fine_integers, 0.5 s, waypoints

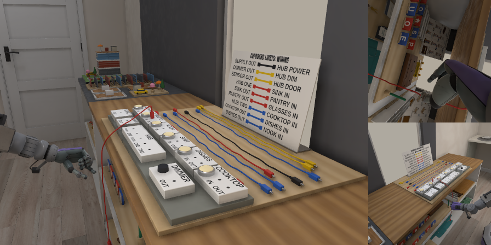R 650 259 707, 43 -72 -55, 86 52 0, 12, tips 15 25 122, 15 69 123, 6 36 87, -9 31 78, -18 32 70. Base. Camera 430 -766 1212, 51 81 -30, 85 -53 -1
64988,25883,70658,10857,19224,-5886,1224,1500,2540,12194,1479,6918,12298,645,3610,8692,-856,3139,7805,-1826,3216,7009,0,0,0

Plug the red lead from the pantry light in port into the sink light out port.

64977,25942,58723,10858,19222,-5888,1212,1469,2546,12194,1472,6938,12296,645,3616,8706,-837,3168,7736,-1793,3245,7052,-7,-11,1
